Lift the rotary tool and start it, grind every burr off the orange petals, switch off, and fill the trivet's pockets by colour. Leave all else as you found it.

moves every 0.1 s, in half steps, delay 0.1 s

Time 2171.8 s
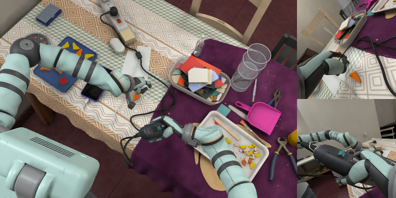C564 R522749337412536469464491593013t512514606i521547604m505532591e578707263 L515779388500600499429499430000t528435579i524408602m504466554e427714385

L497498497
hold
hold
L499498498
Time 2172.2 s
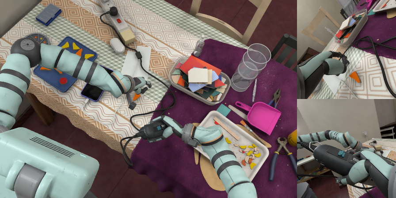C564 R522749337412536469464491593013t512514606i521547604m505532591e578707263 L515779388500600500430500429000t528435579i524408602m504466554e427714385

R497494497 L499500498
R496494495
hold
hold
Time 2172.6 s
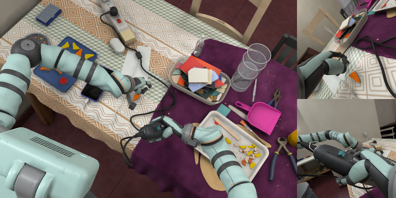C564 R522749337412536469464491593013t512514606i521547604m505532591e578707263 L515780388500600500430500429000t528435579i524408602m504466554e427714385

hold
hold
L500496500500488500500
R499496498 L498496501500474500500
